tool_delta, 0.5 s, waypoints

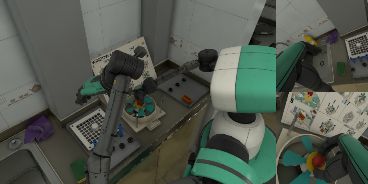R 13 846 827, 0 100 -1, -34 1 94, 39, tips 15 20 124, 24 73 125, 7 74 125, -10 41 63, -22 40 58. L -108 472 446, 0 100 0, 87 0 -49, 96, tips 15 12 123, 21 -106 124, 4 -106 125, -13 -107 122, -28 -104 102. Base. Camera 1719, 0 69 73, 100 -1 0

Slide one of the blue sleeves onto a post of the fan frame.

R500500465500500500501t500500500i500500500m500501500r500499503l501500501 L500500500 B500500500
